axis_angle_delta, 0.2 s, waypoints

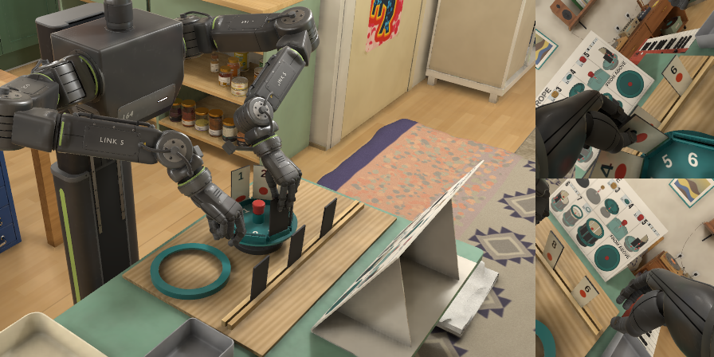R 559 -230 196, 1 0 -100, 96 26 1, 19, tips 12 24 105, 20 55 105, 6 55 106, -8 34 55, -18 33 50. L 543 -15 151, 9 2 -100, -97 24 -8, 0, tips 14 -32 104, 21 -43 106, 6 -44 105, -8 -36 47, -18 -35 43. Base. Camera 1185 -995 943, -48 70 -53, 81 59 4

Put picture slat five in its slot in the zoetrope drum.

right position: 0.0 0.0 0.0; gripper: 1.9; thumb: 0.0 0.0 0.0; index: 0.0 0.0 0.0; middle: 0.0 0.0 0.0; ring: 0.0 0.0 0.0; little: 0.0 0.0 -0.1
left position: 0.3 1.8 0.1; rotation: 0.00 0.00 1.00 14.0; gripper: 0.0; thumb: 0.2 -1.5 -0.6; index: -0.3 0.9 -0.4; middle: -0.1 0.7 -0.4; ring: 0.0 0.0 0.0; little: 0.0 0.0 0.0
base: 0.0 0.0 0.0
